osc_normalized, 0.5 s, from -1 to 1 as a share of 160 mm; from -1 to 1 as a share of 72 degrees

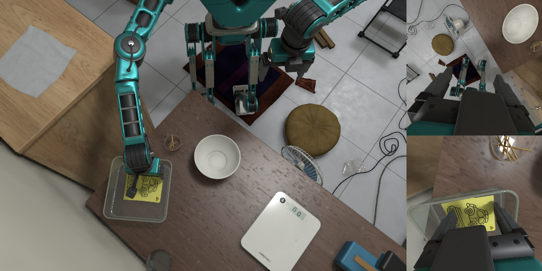R 615 -354 35, 0 -3 -100, 17 99 -3, 84. L 438 51 308, 0 0 -100, 0 -100 0, 94. Camera 850 -195 1024, -33 3 -94, 9 100 0

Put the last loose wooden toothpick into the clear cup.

[-0.048, -0.170, 0.086, 0.006, 0.005, 0.046, 0.55, 0.000, 0.000, 0.000, 0.000, 0.000, 0.000, -1.00]
